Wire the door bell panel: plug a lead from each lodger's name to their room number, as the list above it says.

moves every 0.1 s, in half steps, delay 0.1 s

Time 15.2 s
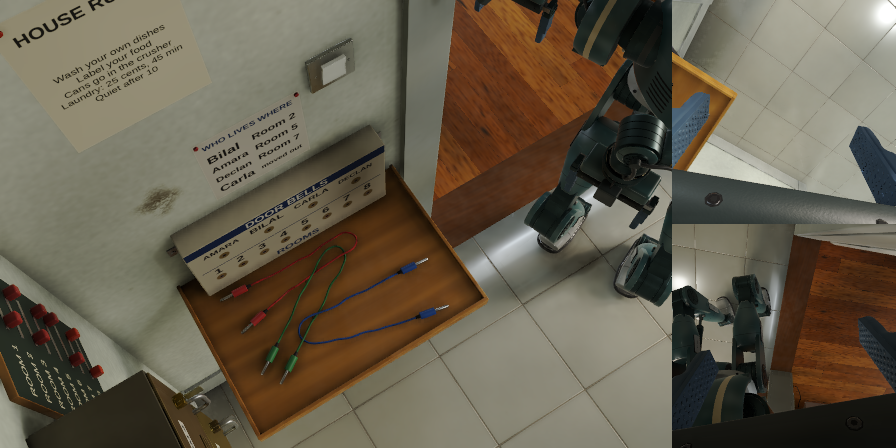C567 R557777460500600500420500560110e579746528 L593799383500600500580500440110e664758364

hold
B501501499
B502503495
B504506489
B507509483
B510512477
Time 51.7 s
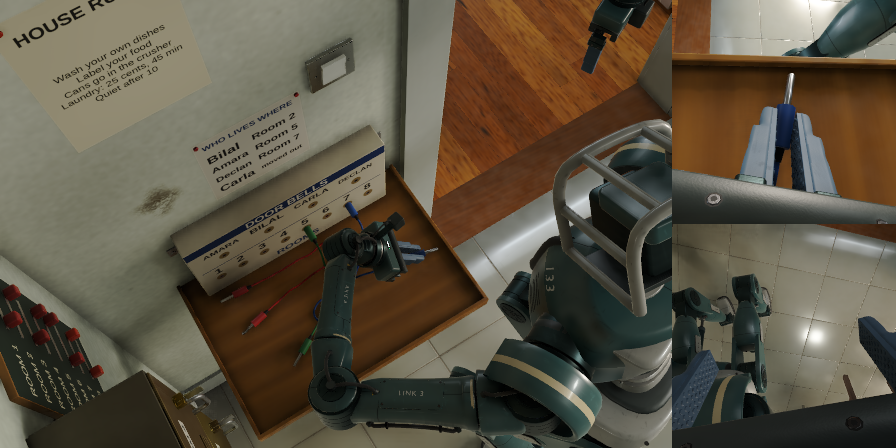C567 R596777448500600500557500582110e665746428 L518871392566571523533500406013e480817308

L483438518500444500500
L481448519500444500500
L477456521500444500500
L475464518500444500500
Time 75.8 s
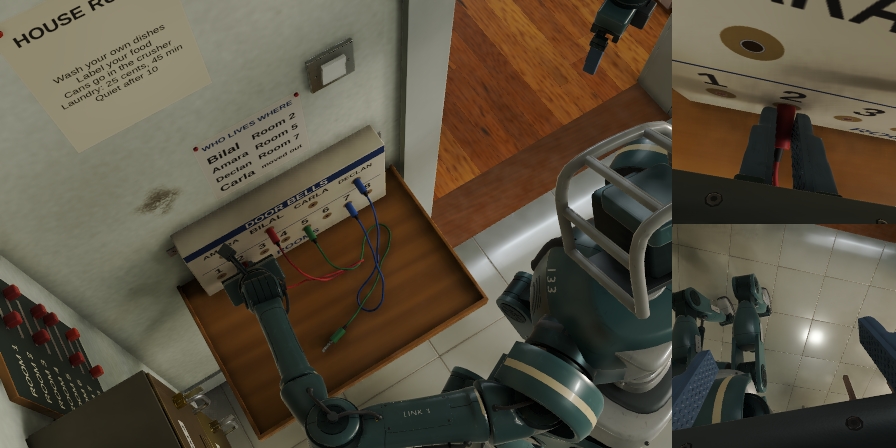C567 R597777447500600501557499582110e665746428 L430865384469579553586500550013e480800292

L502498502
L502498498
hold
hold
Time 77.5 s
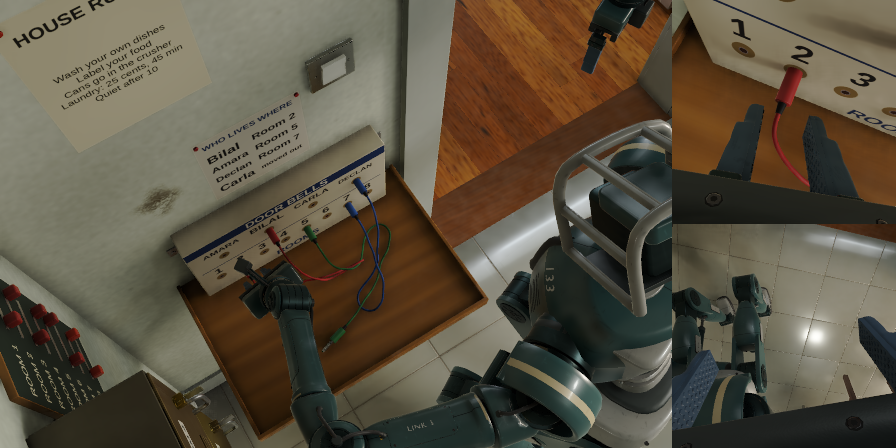C567 R596777448500600500557500582110e665746428 L439860374453577544569501572032e483795280

L556488468502446502500
L557494472502444502500
L560496479501444504500e489494543
L561500483501446504500
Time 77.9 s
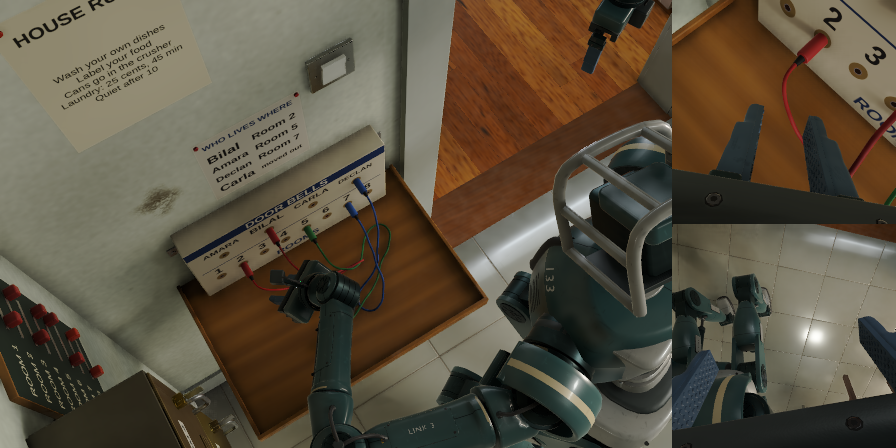C567 R596777448500600500557500582110e665746428 L452858368438575523535500594032e482795284

L561502485501446504500
L561506485500444502500
L561506485500444502500
L559508487500446502500
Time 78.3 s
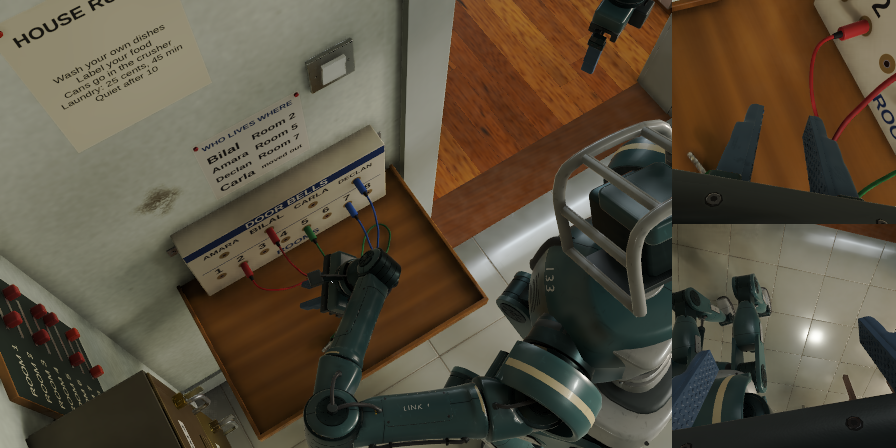C567 R596777448500600500557499582110e665746428 L465859365432574497496500600032e479796298

L557510487500446502500e500510577
L555512486499446504500e507492584
L552514488497446504500e511482583
L546514489498446502500e513482571
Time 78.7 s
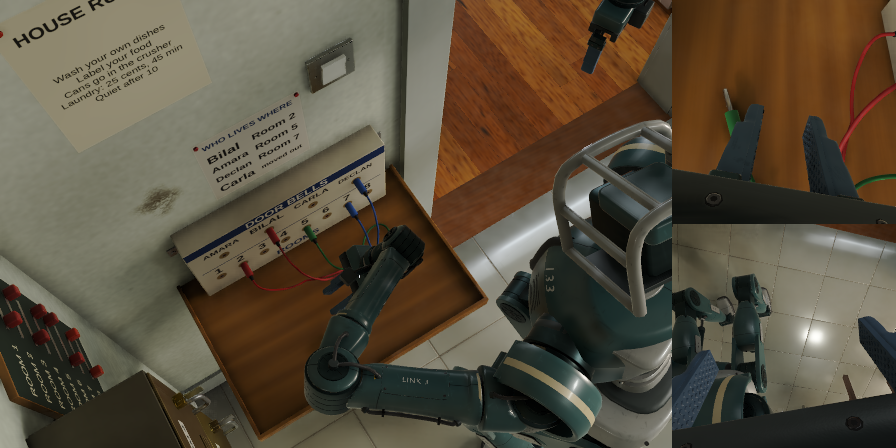C567 R596777448500600500557499582110e665746428 L475861362436572474462500593032e479797311

L538516490500448502500e515486561
L530520490500452502500e516486553
L517516493500464502500e513488536
L509510495500478500500e507494519
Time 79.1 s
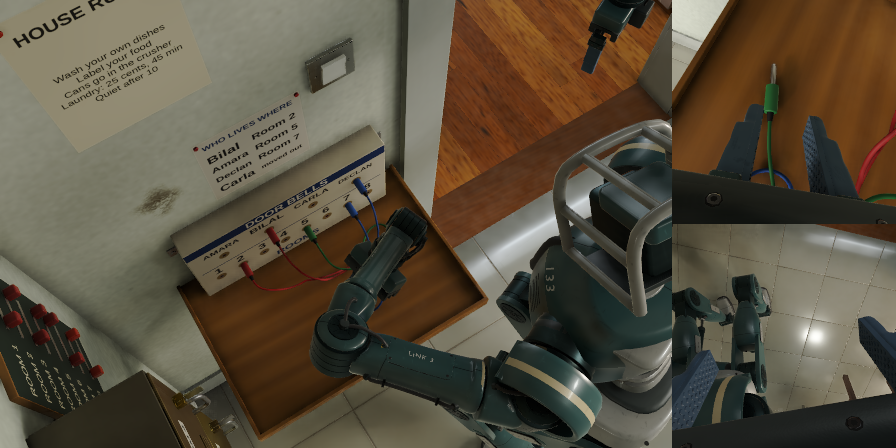C567 R596777448500600500557500582110e665746428 L483865360450571450430500571032e483793326

L502506498500490500500e504498511
hold
hold
hold
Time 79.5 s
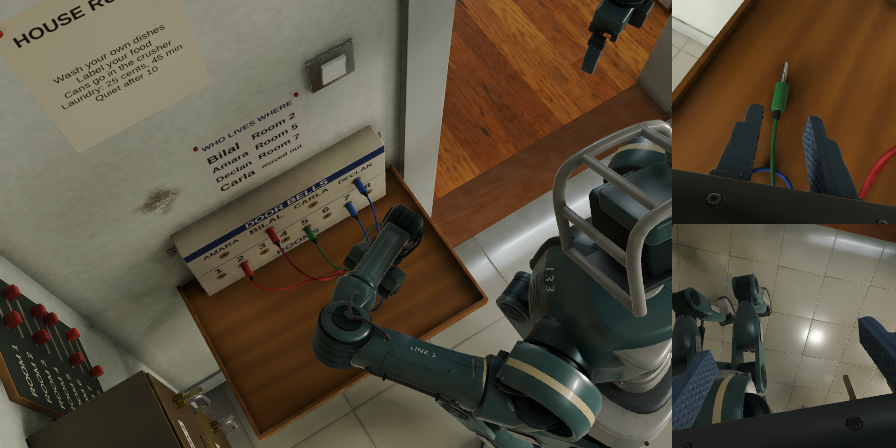C567 R596777448500600500557500582110e665746428 L483866360452571448427500568032e484793327

L491504491
L483510479
L473524467
L466538460
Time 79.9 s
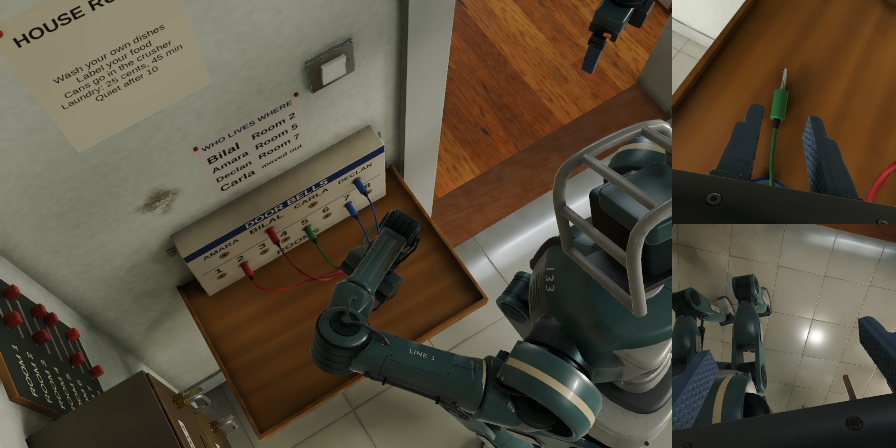C567 R596777448500600500557500582110e665746428 L481867357452571448427500568032e483793325

L471550465500502500500
L481554477
L491544491
L498530498
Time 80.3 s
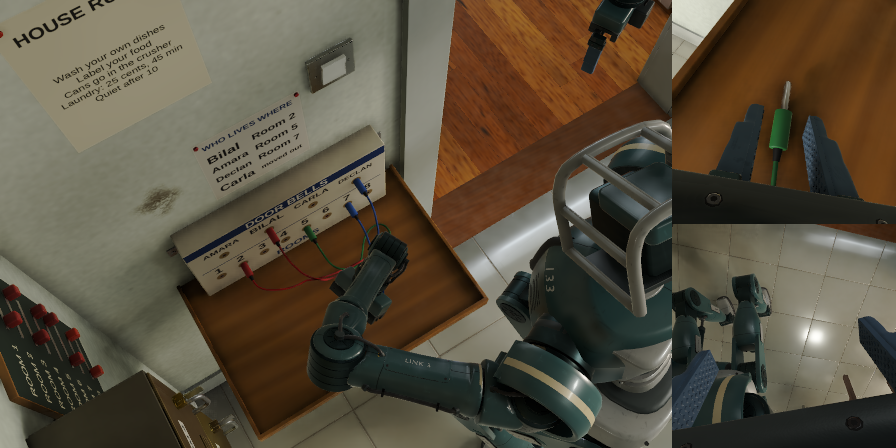C567 R596777448500600500557500582110e665746428 L476878351452571448427500569032e481797320

L502514500
hold
hold
L500500500500500500468
hold
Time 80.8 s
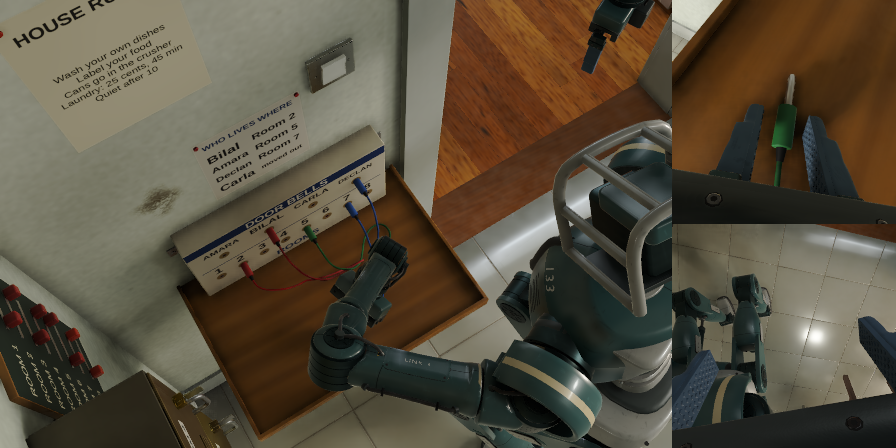C567 R596777448500600500557500582110e665746428 L476880351452571449427500569032e481800321

hold
hold
hold
hold
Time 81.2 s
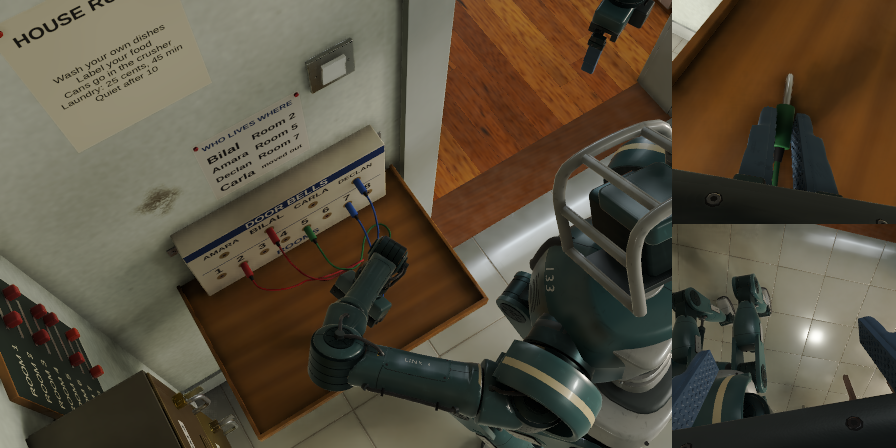C567 R596777448500600500557500582110e665746428 L476880351452571449427500569013e481800321

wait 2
L498484502500506500500
L493466503500512500500
L485440506500526500500
L475424506500538500500
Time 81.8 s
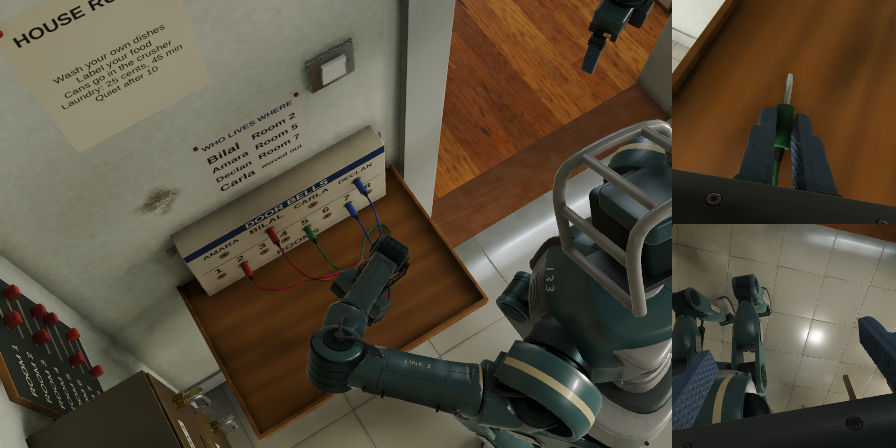C567 R596777448500600500557500582110e665746428 L475876351448571452432500573013e481797319

L462422508500548500500e502432446
L456430509498552500500e505438440
L452440511498554500500e507450430
L450450510500554500500e505476414
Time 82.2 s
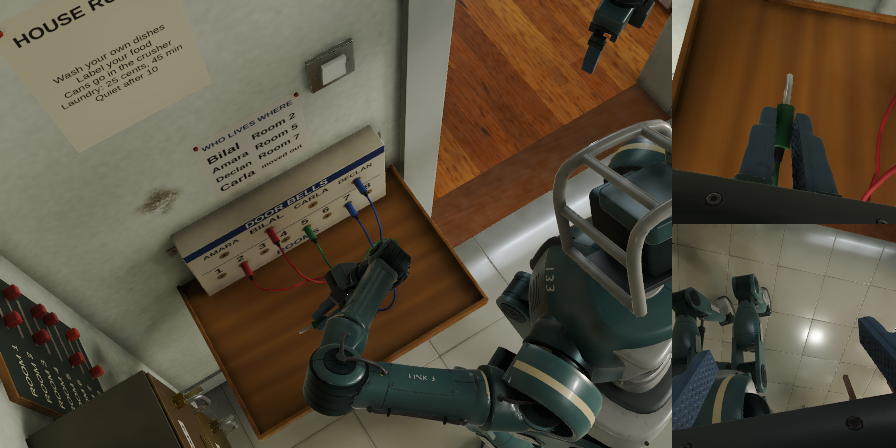C567 R596777448500600500557500582110e665746428 L467860353435571473462500593013e481784308

L448456510500554500500e505504404
L448460512500554500500e506524396
L448464512500554500500
L448468512500554500500
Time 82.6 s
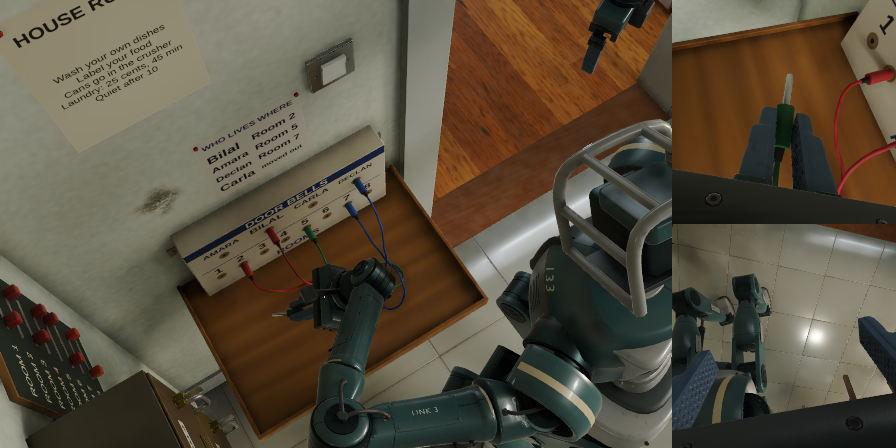C567 R596777448500600500557500582110e665746428 L454849356430571504506500600013e484784284

L449470516500556500500e522518422
L451474517500556500500e521528430
L451480519500554500500e519520446
L452482521500554500500e516508464
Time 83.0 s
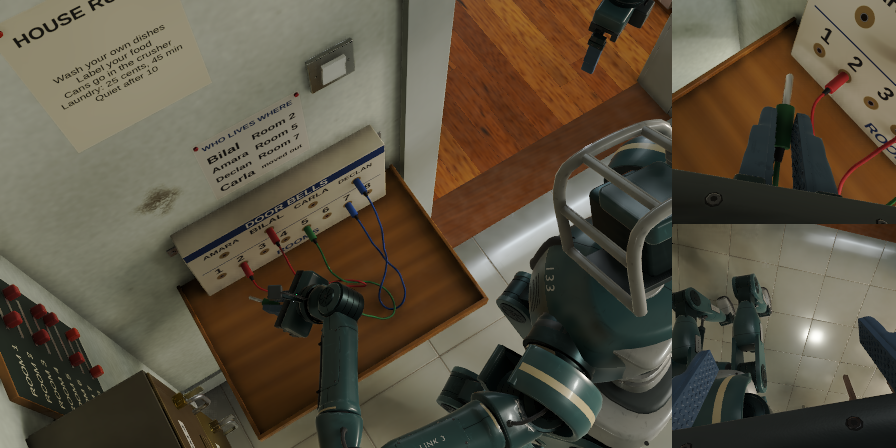C567 R596777448500600500557500582110e665746428 L445844359435571528540500592013e487787272

L455486527500556500500e509504483
L459492532500556500500e502496498
L462502539500552500500e491498519
L465506541500548500500e485502530
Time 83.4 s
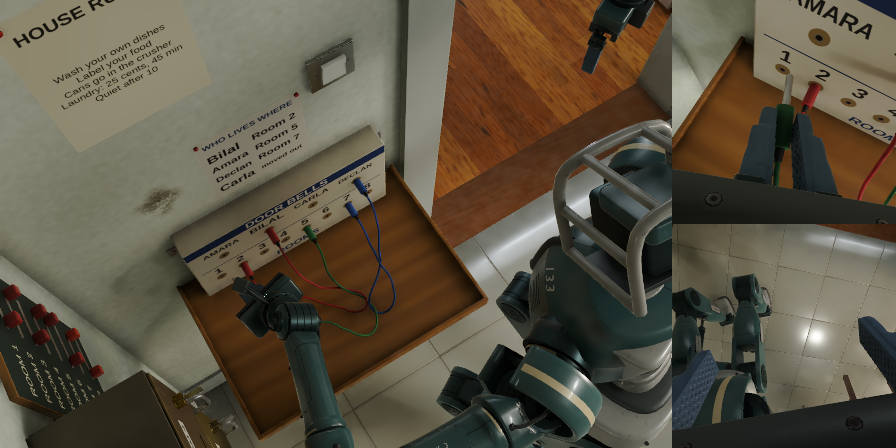C567 R596777448500600500557500582110e665746428 L435842364451571551573500569013e489788267

L476512535500536502500
L486510526502524502500
L496506514500512500500
L499502504
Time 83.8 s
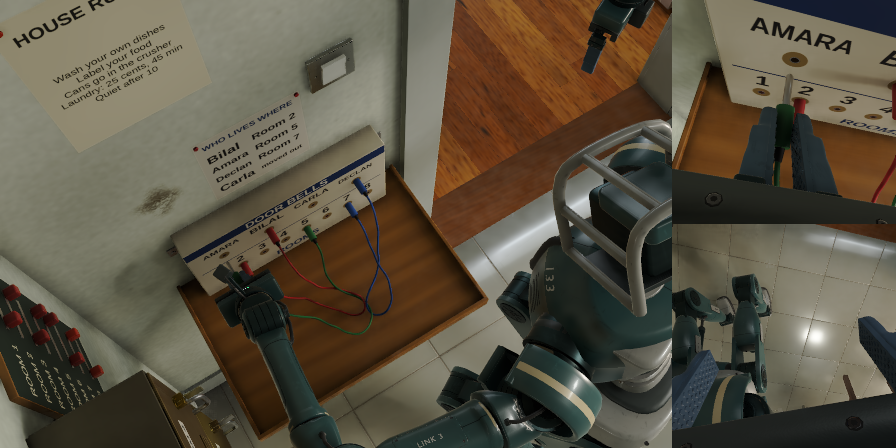C567 R596777448500600500557500582110e665746428 L430844371464570562586500551013e486789273

hold
hold
L497500504
L495500509500502500500
L494500513
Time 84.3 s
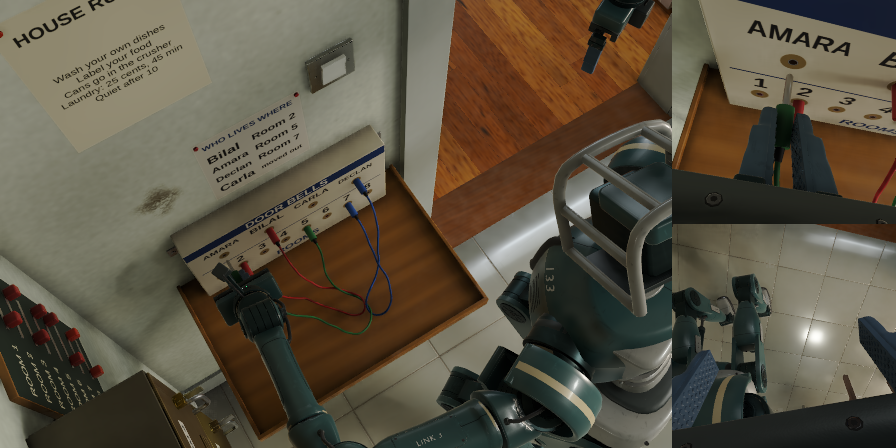C567 R596777448500600500557500582110e665746428 L430844372465570562587500550013e486789274

L494500513
L492500511
L492500513
L491500517502500502500
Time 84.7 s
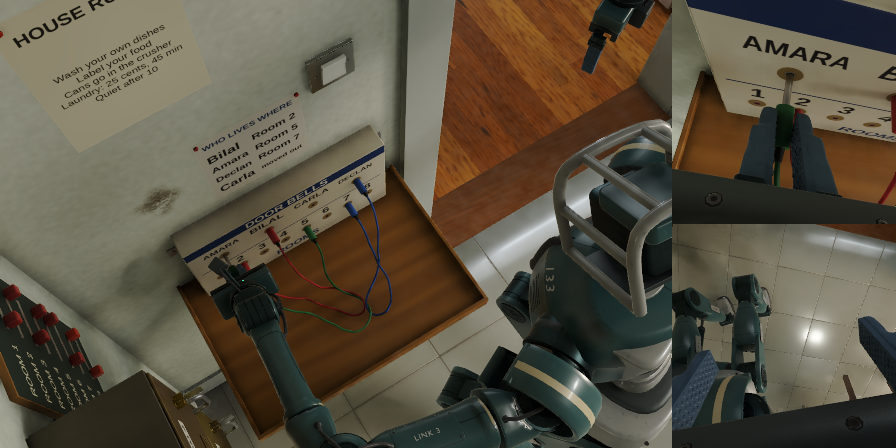C567 R596777448500600500557500582110e665746428 L428844374465571562587500549013e485790277

L489498521
L486500524
L483498530
L483498534
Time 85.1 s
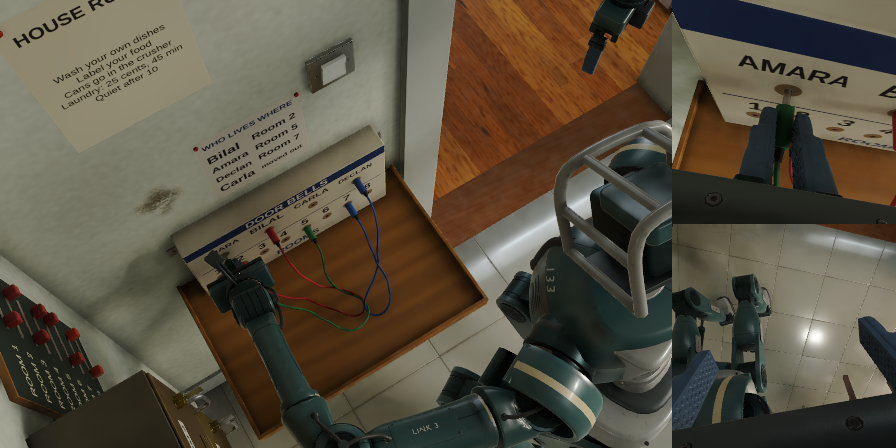C567 R596777447500600500557500582110e665746428 L426844378465571561587500549013e483790282

L481498533
L480500537
L483498530
L486498524
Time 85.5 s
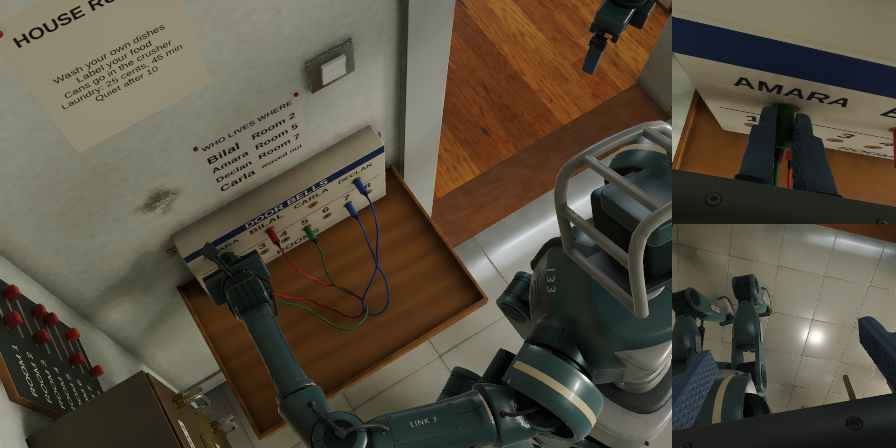C567 R597777447500600501557499582110e665746428 L425844381465571561587500550013e482790285

hold
hold
L492498515
L497498508
L502498502
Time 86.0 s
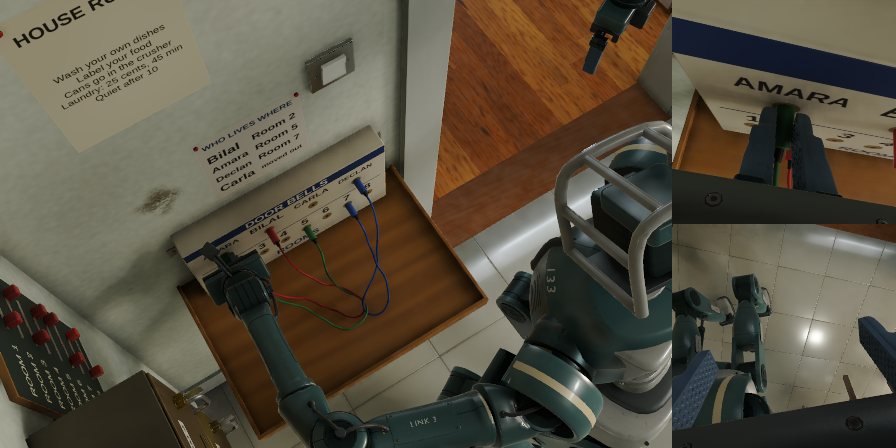C567 R596777447500600500557499582110e665746428 L425844381465571561587500550013e482790285

L502498498
L504498499
L504498499502502500500e503492496
Le503492496
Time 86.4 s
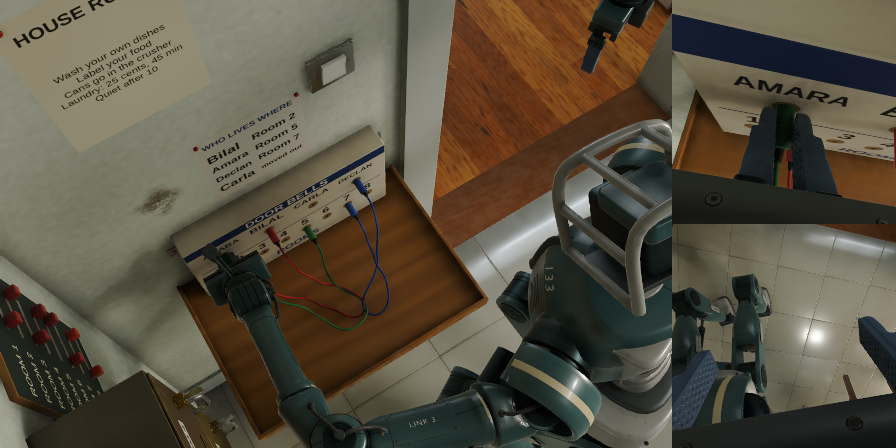C567 R596777448500600500557500582110e665746428 L425844381464570562587501550013e482789284

hold
L504498499500502500519
L502498500
hold
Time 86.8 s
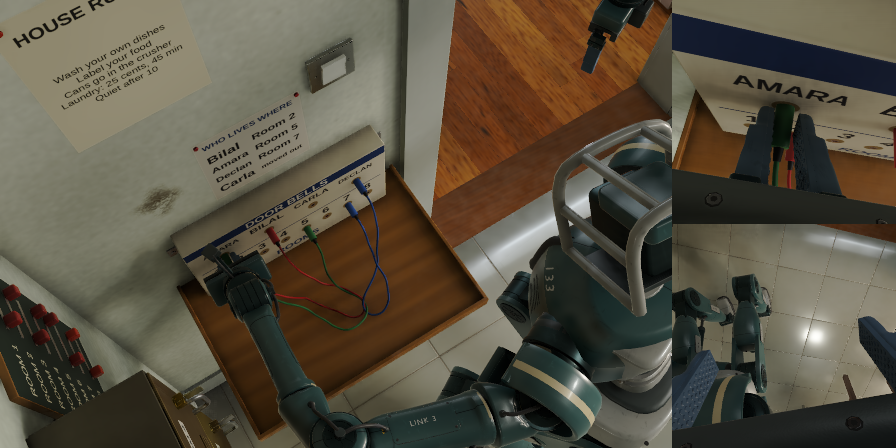C567 R596777448500600500557500582110e665746428 L425844381465570562587501549026e483789284

L498500500
hold
L500500500
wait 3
L505490493
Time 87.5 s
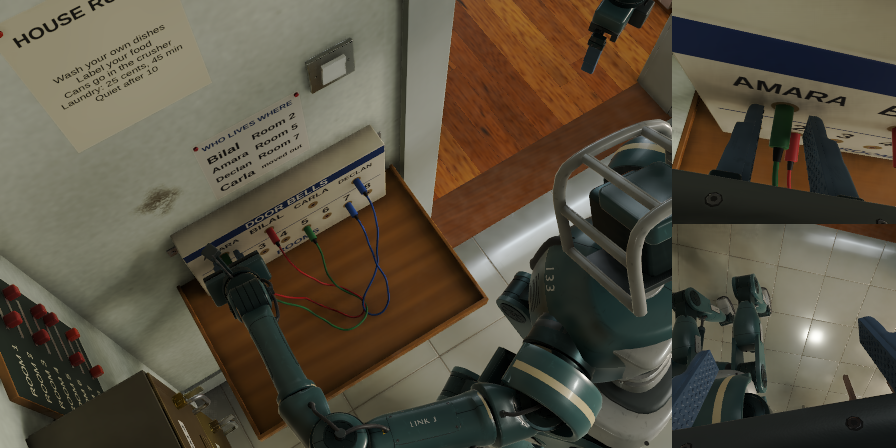C567 R596777448500600500557500582110e665746428 L425844381465570562587501549032e483789284

L511476481500500500540
L520458461500500500540
L531444444500500500540
L539436433500500500540
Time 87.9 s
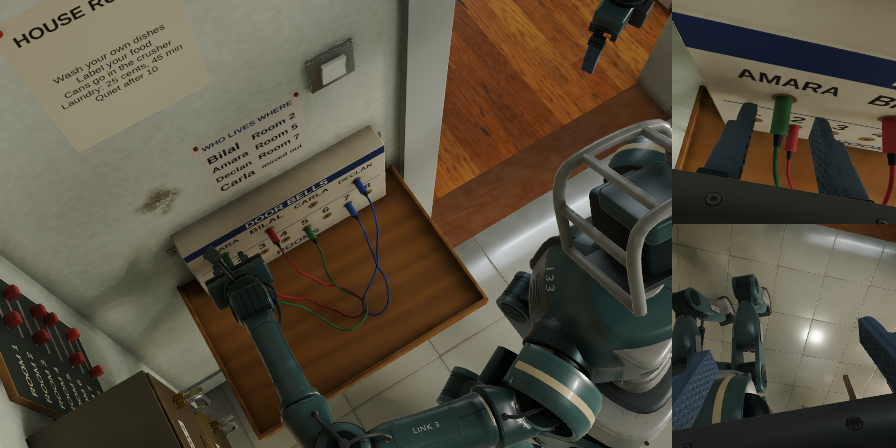C567 R596777448500600500557500582110e665746428 L427839376465570562587501549047e484787279

L541436430500500498540
L542442428500500498540
L539448431500500500536
L530462448
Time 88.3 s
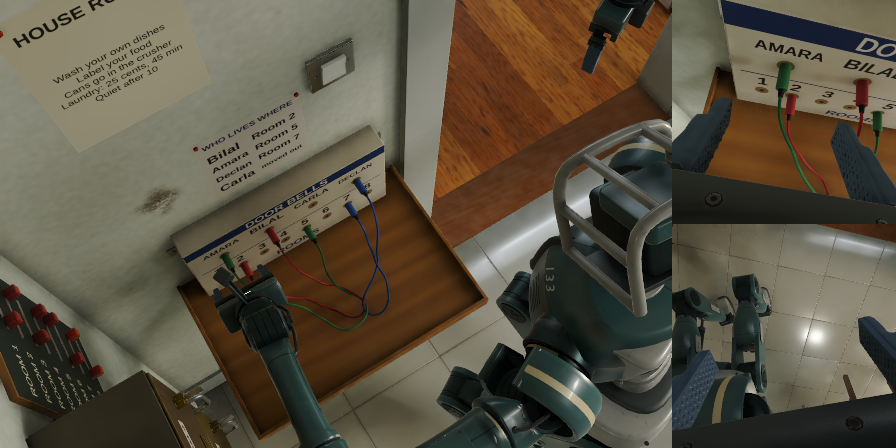C567 R596777448500600500557500582110e665746428 L436826362465570562587500549083e492788262

L519476469
L508490485
hold
L500500500
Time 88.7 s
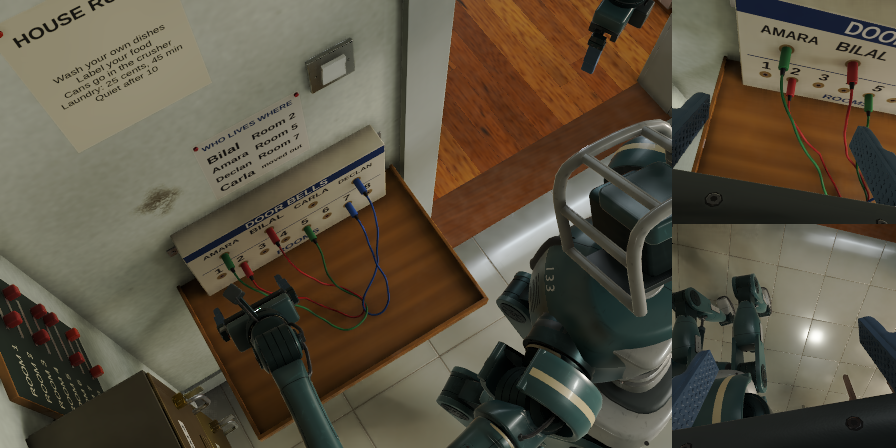C567 R596777448500600500557500582110e665746428 L441820354464570562587501549110e497790255

hold
hold
hold
hold
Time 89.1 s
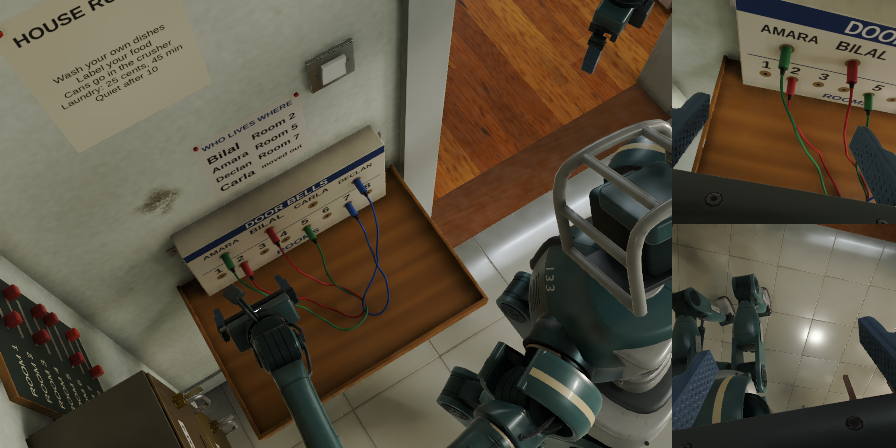C567 R596777448500600500557500582110e665746428 L441820354465570562587501549110e497790255

hold
hold
hold
hold
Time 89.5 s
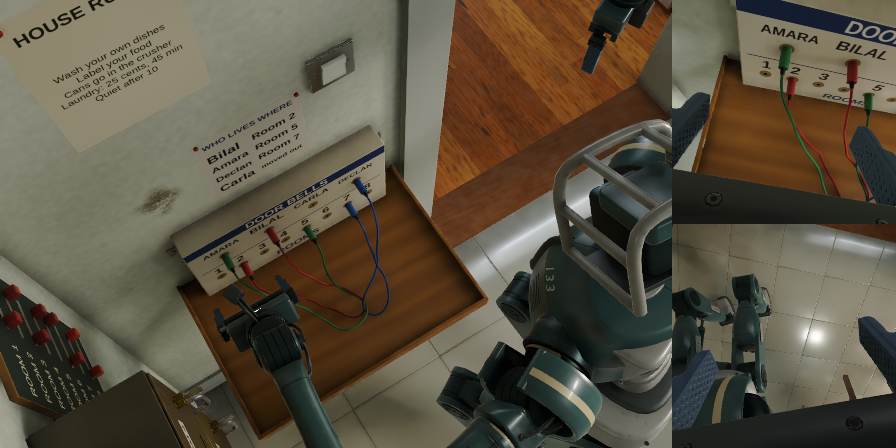C567 R596777448500600500557500582110e665746428 L441820354465570562587501549110e497790255

done
